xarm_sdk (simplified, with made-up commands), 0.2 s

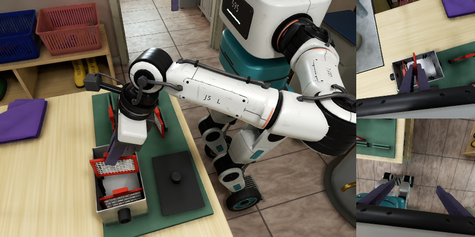R 300 -221 274, 0 0 -100, 0 -100 0, 128. L 578 347 179, 42 -4 -90, -12 -99 -1, 11. Base. Camera 513 690 669, -17 -64 -75, -97 26 1
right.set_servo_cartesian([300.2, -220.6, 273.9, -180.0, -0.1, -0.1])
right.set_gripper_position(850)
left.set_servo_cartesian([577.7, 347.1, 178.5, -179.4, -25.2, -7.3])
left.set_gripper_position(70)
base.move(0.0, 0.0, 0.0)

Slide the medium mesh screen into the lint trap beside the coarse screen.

right.set_servo_cartesian([300.3, -220.6, 273.9, -180.0, -0.1, -0.1])
left.set_servo_cartesian([578.0, 347.0, 164.6, -179.3, -25.2, 0.0])
left.set_gripper_position(0)
base.move(-0.2, 0.0, 0.0)
